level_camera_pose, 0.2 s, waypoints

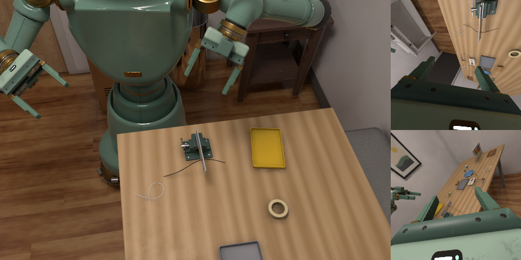R -327 711 601, 78 20 -60, -62 36 -69, 87. L 47 726 682, -42 74 -52, 91 31 -28, 96. Camera 1808, 2 81 59, 100 -2 0
R418678400578520440438536431087 L512682420458574448591531472096

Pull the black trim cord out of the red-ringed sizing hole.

R420681396574528438433536435083 L513685420458575449587550502092
